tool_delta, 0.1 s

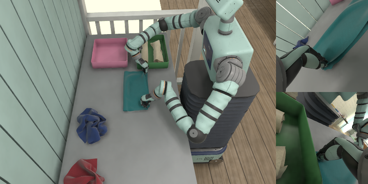R 26 1048 1063, 5 100 0, 69 -4 -73, 0, tips 11 35 105, 17 42 105, 3 41 107. L 29 1048 783, 0 100 0, 100 0 -7, 0, tips 13 -35 105, 19 -41 105, 4 -38 104. Base. Camera 1067, -1 76 65, 100 2 0

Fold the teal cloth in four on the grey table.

R500500500500500500501t502502498i500502500m500503497 L500500500500500500501t500502499i499496500m500491501 B500500500
